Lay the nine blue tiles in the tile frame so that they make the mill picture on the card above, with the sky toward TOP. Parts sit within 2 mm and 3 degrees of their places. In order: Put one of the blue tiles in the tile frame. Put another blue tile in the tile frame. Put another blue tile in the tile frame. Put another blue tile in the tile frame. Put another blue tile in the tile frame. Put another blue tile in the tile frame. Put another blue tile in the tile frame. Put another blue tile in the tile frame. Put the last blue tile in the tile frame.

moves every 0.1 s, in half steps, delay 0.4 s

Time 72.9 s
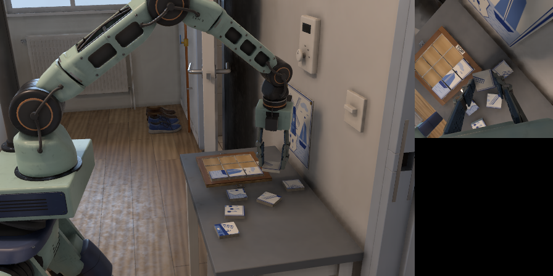C523 R548637538504599515597500475051e478521496

R483498530500462500500
R485498529502464499500
R485498529502464499500
R487498528500464500500
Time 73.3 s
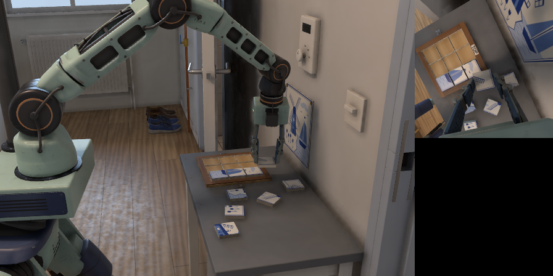C523 R545636544500599516600500503051e479523497

R487498528500464500500
R486500531502464499500
R486500531502462499500
R486500531500464500500
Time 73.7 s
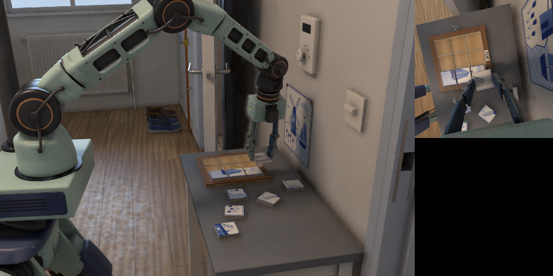C523 R542636551496599515595499531051e481525498

R487500528500464500500
R487502528500464500500
R488504530502462499500
R488504530502464499500
